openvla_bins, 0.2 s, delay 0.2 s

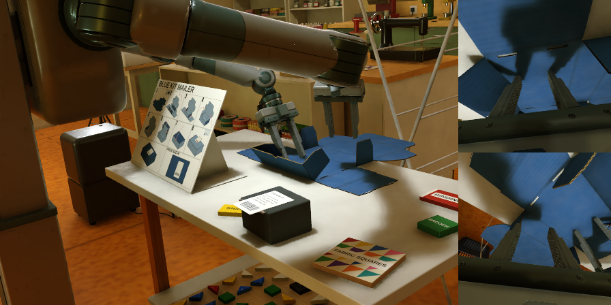R 327 -57 1476, 21 78 58, -91 -6 41, 56. L 200 11 1608, 35 92 -16, 84 -24 49, 56. Base. Camera 516, -10 -95 -29

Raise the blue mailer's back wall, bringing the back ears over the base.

144 134 137 129 158 138 112 128 128 128 128 128 128 112 128 128 128
